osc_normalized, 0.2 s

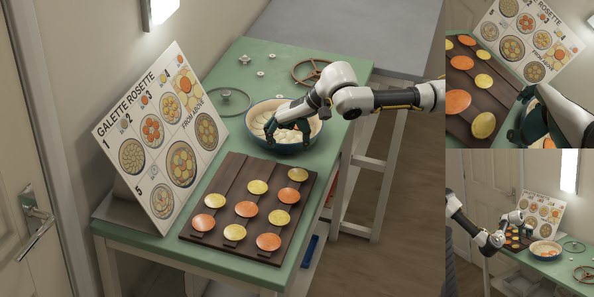R 442 -471 81, 0 0 -100, 95 -32 0, 63, tips 15 8 125, 24 86 125, 6 86 125, -10 40 66, -21 39 59. Base. Camera 694 721 1033, -6 -78 -63, -100 7 0

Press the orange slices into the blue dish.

[0.034, 0.282, 0.001, 0.001, -0.003, -0.062, -0.32, 0.000, 0.000, 0.000, 0.000, 0.000, 0.000, 0.000, 0.000, 0.000, 0.000, 0.000, 0.000, 0.000, 0.000, 0.000, 0.000, 0.000, 0.000]
